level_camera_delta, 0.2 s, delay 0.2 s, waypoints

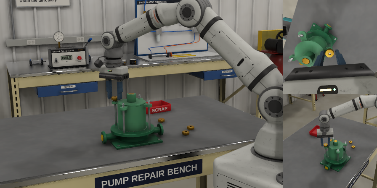R -115 369 1548, 0 100 0, -85 0 52, 37. Camera 544, -1 23 97, 100 2 0

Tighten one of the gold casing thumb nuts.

R500500500500450500481
